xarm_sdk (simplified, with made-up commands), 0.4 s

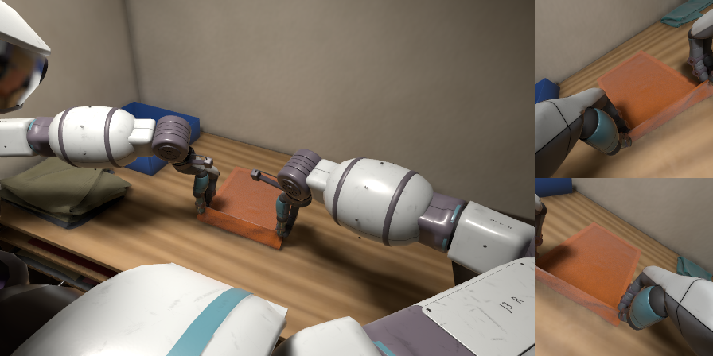R 631 -112 63, -23 6 -97, 97 3 -23, 0, tips 21 56 152, 30 70 154, 6 57 153. L 618 125 68, -23 -6 -97, -97 3 23, 0, tips 23 -47 154, 31 -64 155, 7 -59 153. Base. Camera 19 -249 683, 77 24 -58, 36 -93 9
right.set_servo_cartesian([630.6, -111.8, 62.6, -166.5, -3.9, 90.9])
right.set_gripper_position(0)
right.move_thumb(21.2, 56.1, 151.7)
right.move_index(30.0, 70.1, 154.3)
right.move_middle(6.3, 57.3, 152.7)
left.set_servo_cartesian([618.1, 124.5, 67.7, 166.7, -3.8, -90.6])
left.set_gripper_position(0)
left.move_thumb(22.6, -46.9, 153.8)
left.move_index(30.8, -64.2, 155.5)
left.move_middle(7.3, -58.6, 153.5)
base.move(0.0, 0.0, 0.0)

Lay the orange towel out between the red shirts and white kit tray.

right.set_servo_cartesian([648.6, -110.0, 44.8, -158.3, -3.8, 90.4])
right.move_thumb(26.0, 85.5, 136.9)
right.move_index(28.9, 48.3, 144.6)
right.move_middle(7.0, 48.9, 147.7)
left.set_servo_cartesian([633.7, 126.8, 48.8, 158.6, -3.3, -90.1])
left.set_gripper_position(1)
left.move_thumb(25.7, -84.0, 136.5)
left.move_index(27.9, -36.8, 142.6)
left.move_middle(7.1, -49.0, 147.5)
base.move(-0.1, -0.1, 0.0)
